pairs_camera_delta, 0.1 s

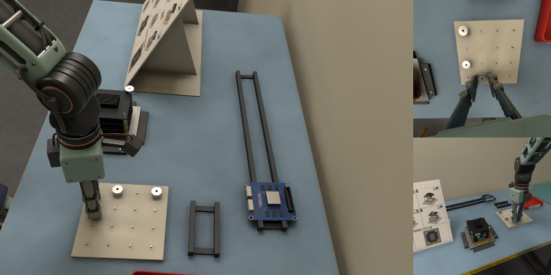R -211 118 743, -9 68 73, 24 73 -64, 28. Base. Camera 675, 9 -68 -73

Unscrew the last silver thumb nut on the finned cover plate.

position x=+1 y=-10 z=-11 rotation rx=+0.0 ry=+0.0 rz=+0.0 | base forward=+0 left=+0 turn_left=+0.0
